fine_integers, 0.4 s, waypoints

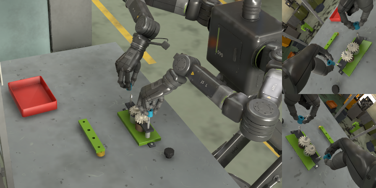R 437 -93 139, 1 0 -100, 91 42 0, 10, tips 15 33 124, 24 58 126, 6 59 125, -10 41 58, -21 41 53. L 437 80 139, 0 0 -100, -90 43 0, 10, tips 15 -33 124, 24 -58 126, 6 -58 125, -10 -41 57, -21 -41 52. Base. Camera 1080 1219 1106, -39 -73 -57, -90 43 6
43651,-9265,13920,16916,26396,5,1034,1476,3344,12375,2410,5806,12580,581,5949,12460,-964,4106,5801,-2143,4050,5307,43682,8046,13922,-16761,26559,-8,1043,1497,-3264,12402,2403,-5772,12565,613,-5843,12539,-962,-4070,5740,-2145,-4094,5231,0,0,0

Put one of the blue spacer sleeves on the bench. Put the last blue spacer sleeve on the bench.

46710,-16133,10294,16967,26475,-5,0,1776,4947,11869,2208,4806,12179,566,5242,12152,-1063,4225,5560,-2129,4094,5175,46866,14961,10402,-16786,26558,-1,0,1696,-4862,11903,2212,-4908,12267,572,-4995,12152,-1062,-4170,5640,-2116,-4109,5209,-6,-9,0
